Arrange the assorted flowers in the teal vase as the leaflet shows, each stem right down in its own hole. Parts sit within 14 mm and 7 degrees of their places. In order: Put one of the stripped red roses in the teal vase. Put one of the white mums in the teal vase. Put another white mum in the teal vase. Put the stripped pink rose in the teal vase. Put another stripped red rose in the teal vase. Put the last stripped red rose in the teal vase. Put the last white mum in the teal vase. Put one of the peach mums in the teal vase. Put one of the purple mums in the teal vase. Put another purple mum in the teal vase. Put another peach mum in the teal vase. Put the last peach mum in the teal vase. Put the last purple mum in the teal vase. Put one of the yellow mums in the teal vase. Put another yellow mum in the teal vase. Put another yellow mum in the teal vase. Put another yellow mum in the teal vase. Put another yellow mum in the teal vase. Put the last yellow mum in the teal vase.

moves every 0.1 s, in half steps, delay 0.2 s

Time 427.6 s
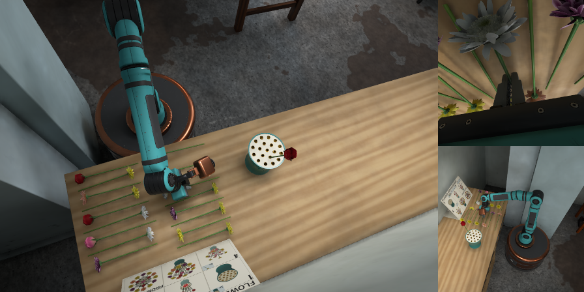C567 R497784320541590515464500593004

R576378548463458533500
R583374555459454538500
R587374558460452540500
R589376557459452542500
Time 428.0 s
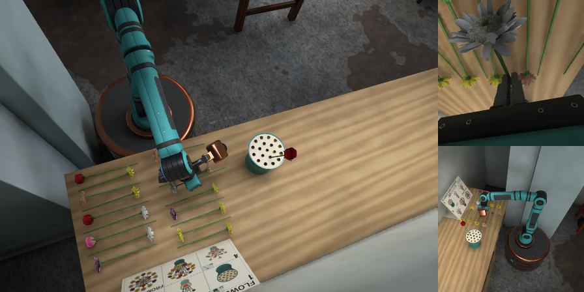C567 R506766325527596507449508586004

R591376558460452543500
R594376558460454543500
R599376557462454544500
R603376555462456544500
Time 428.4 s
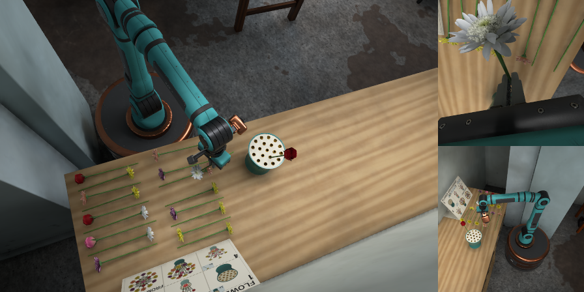C567 R521746334503599488426510566004

R614382550461458546500
R625392545459462545500
R640410536456466543500
R652430530454468539500
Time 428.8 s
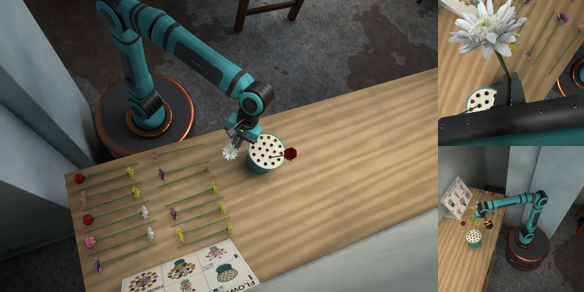C567 R538726343484592465410501543004

R663454521453472536500
R666474513453474533500
R656494503455476530500
R637510495460480526500
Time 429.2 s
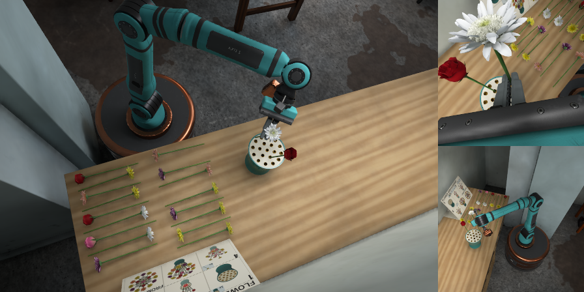C567 R562714348474575440404488527004

R592526493473486518500
R552534495483492510500
R519528496
R503514499496498502500
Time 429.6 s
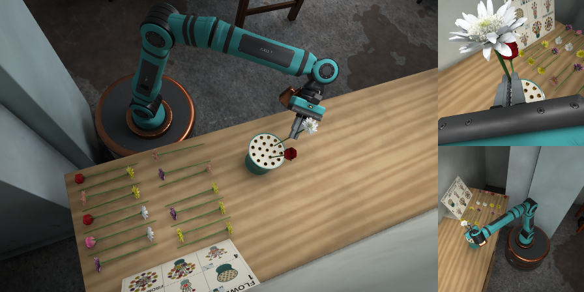C567 R585714348472555422404479520004

hold
R498502499500498500500
hold
R497498501
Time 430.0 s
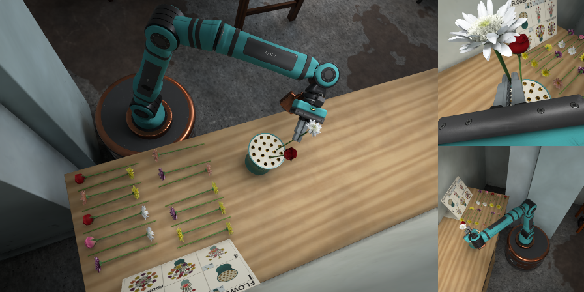C567 R588718348472552419404477519004

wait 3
R496496499
hold
hold
R494498501
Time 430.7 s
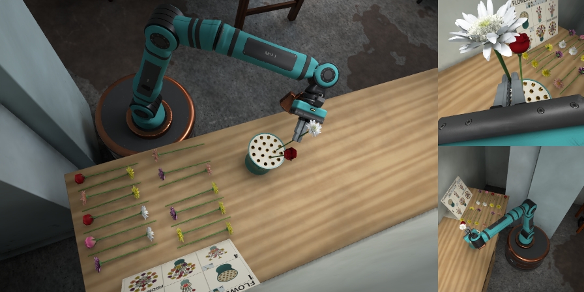C567 R588718348472552419404477518004

hold
hold
R497496501
R497498501
R497504498
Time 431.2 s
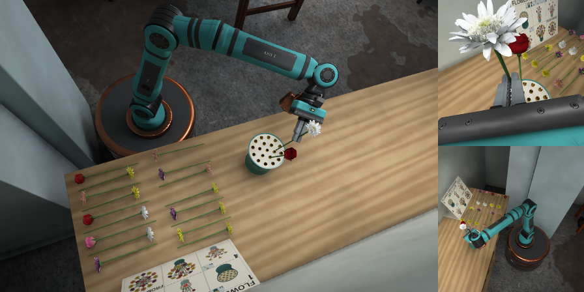C567 R588718348472552419404477518004

R494512498500502500500
R491524499
R487538501
R483554503
R482562505
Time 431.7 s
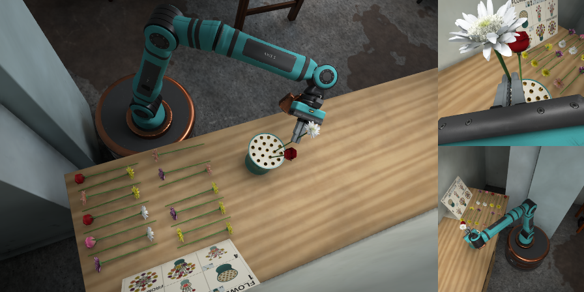C567 R587720347472552419404477519004

R482562505
R485554504
R487538501
R490522500
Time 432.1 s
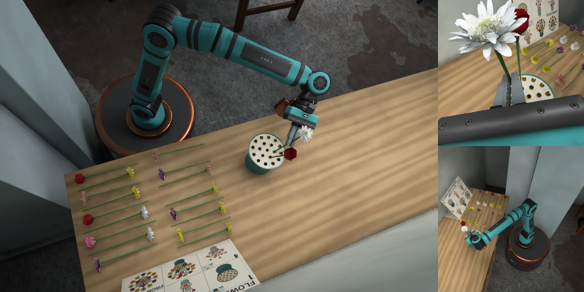C567 R585730348472552419404477519004

R494510501
hold
hold
hold
